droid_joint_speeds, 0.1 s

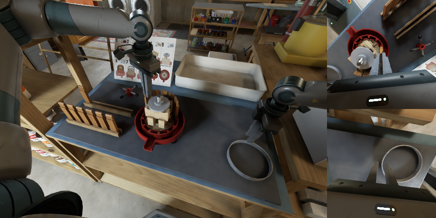R joints 101 46 -114 113 -89 72 -24, 559 -246 60, 1 0 -100, -100 1 -1, 24. L joints 113 43 -107 112 104 -83 34, 558 222 198, 0 0 -100, 51 86 0, 8. Torso joints 656. Base. Head 17 46. Camera 132 23 582, 66 20 -72, 29 -96 0

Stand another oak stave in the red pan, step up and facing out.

[0.00, 0.00, 0.00, 0.01, 0.00, 0.00, 0.00, 0.81, 0.00, 0.00, 0.00, 0.01, 0.00, 0.00, 0.01, 0.82, 0.000, 0.000, 0.000, 0.00, 0.00, 0.00]
